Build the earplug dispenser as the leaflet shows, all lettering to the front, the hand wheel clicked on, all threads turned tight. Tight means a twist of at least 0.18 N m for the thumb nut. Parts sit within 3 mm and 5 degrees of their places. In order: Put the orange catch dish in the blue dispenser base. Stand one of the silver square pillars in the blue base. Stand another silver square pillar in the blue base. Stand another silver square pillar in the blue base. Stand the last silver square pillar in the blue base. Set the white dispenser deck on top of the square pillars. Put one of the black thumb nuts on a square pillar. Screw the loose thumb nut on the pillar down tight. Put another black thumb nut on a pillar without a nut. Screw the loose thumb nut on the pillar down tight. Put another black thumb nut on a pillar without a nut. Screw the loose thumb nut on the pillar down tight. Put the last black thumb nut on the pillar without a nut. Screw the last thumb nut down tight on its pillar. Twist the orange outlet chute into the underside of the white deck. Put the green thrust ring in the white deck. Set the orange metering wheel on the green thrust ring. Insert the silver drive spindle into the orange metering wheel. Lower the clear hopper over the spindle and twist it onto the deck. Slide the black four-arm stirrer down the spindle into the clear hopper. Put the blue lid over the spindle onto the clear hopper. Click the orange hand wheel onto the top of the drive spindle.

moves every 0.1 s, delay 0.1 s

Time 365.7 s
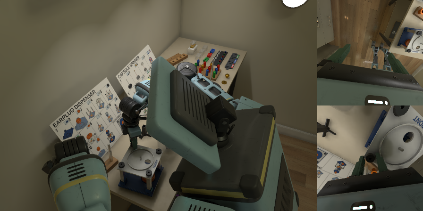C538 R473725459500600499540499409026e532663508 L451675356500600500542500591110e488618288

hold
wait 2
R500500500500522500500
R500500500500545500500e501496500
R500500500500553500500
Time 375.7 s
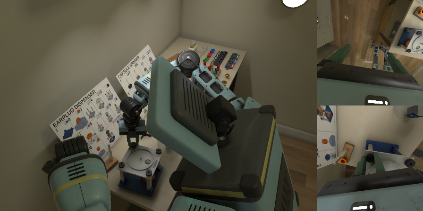C538 R473725459499600500600501497024e532644501 L451675356500600500542500591110e488618288

R501500500500532499500
hold
hold
R500500500500496499500
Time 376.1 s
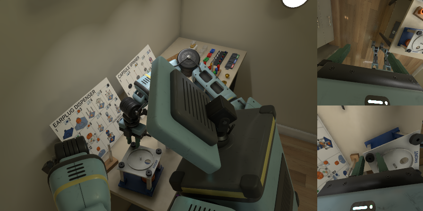C538 R473725459500600500587500451034e532641500 L451675356500600500542500591110e488618288

R500500500500478500500
R499500500500458500500
R500500500500448500500e500509505
R500500500500446500500
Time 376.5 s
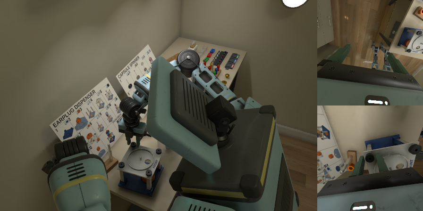C538 R473725459500600500598500481034e532644501 L451675356500600500542500591110e488618288

R500500500500446500500
R500500500500446500500
R500500500500446500500e502507505
R500500500500446500500
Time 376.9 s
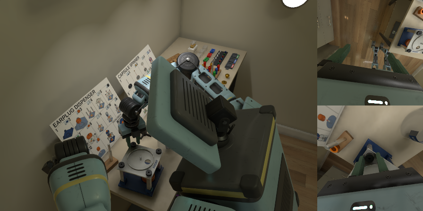C538 R473725459500600500575500566034e532649504 L451675356500600500542500591110e488618288

R500500500499446500500
R500500500499447500500e501507504
R500500500500447500500
R499500500500446501500
